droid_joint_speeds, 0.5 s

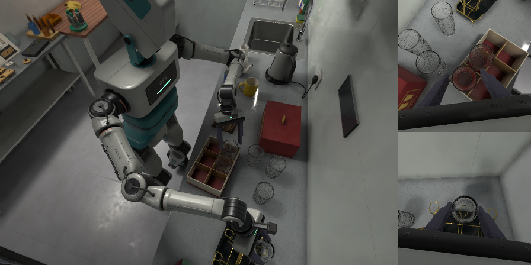R joints 78 32 -64 52 -118 68 16, 745 -331 172, 52 0 -85, 1 -100 0, 68. L joints 71 33 -75 114 -116 78 36, 469 28 137, 31 -32 -90, -67 -74 4, 86. Torso joints 377. Base. Camera 611 -519 1000, -29 50 -81, 87 48 -1

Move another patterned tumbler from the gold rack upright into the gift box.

[0.39, -0.09, 0.06, -0.18, 0.10, 0.35, -0.12, 0.53, -0.14, 0.31, 0.39, 0.20, 0.34, -0.34, 0.10, 0.24, 0.000, 0.000, 0.000, 0.000]
